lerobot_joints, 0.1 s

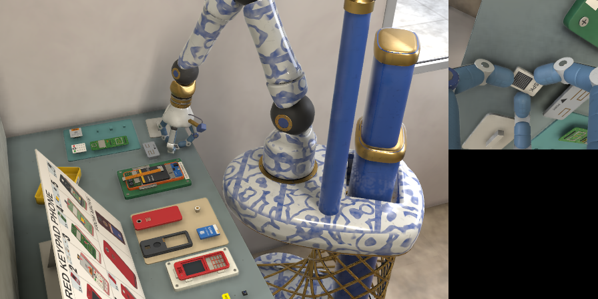R joints 19 17 4 135 17 22 -61, 402 -62 3, 15 9 -98, 85 50 17, 24, tips 0 -19 132, 19 10 133, -17 9 133. Torso joints 449. Base. Camera -25 1240 1000, 17 -79 -59, -98 -21 0
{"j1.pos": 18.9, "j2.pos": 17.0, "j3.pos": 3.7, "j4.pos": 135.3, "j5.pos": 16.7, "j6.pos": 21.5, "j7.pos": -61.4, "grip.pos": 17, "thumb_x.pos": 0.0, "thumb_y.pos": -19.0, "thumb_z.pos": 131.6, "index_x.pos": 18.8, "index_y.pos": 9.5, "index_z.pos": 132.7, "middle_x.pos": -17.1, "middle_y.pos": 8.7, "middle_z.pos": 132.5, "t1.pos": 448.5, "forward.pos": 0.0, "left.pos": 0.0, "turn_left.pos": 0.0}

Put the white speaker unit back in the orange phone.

{"j1.pos": 18.9, "j2.pos": 17.0, "j3.pos": 3.7, "j4.pos": 135.3, "j5.pos": 16.7, "j6.pos": 21.5, "j7.pos": -61.4, "grip.pos": 5, "thumb_x.pos": 0.0, "thumb_y.pos": -13.9, "thumb_z.pos": 128.9, "index_x.pos": 7.7, "index_y.pos": 4.8, "index_z.pos": 126.8, "middle_x.pos": -7.2, "middle_y.pos": 3.9, "middle_z.pos": 126.7, "t1.pos": 448.5, "forward.pos": 0.1, "left.pos": -0.1, "turn_left.pos": 0.0}
